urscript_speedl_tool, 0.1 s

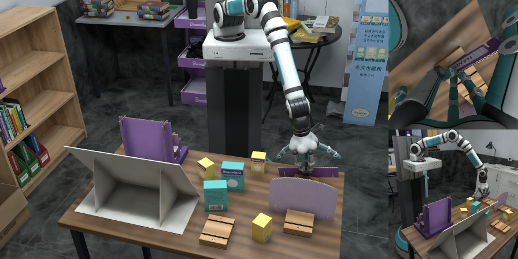R 357 970 1207, 19 98 -7, -32 0 -95, 5, tips 0 -2 144, 110 -36 130, 7 13 151, -8 13 151, -112 -36 129. Base. Camera 1035, -3 54 84, 100 6 0

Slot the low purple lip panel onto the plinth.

speedl(in_tool([-0.034, -0.011, -0.197, -0.01, 0.04, -0.04]), a=5)
rq_move(255)
set_thumb([0.000, 0.000, 0.000])
set_index([0.000, 0.000, 0.000])
set_middle([0.000, 0.000, 0.000])
set_ring([0.000, 0.000, 0.000])
set_little([0.000, 0.000, 0.000])
set_base([0.000, 0.000, 0.00])
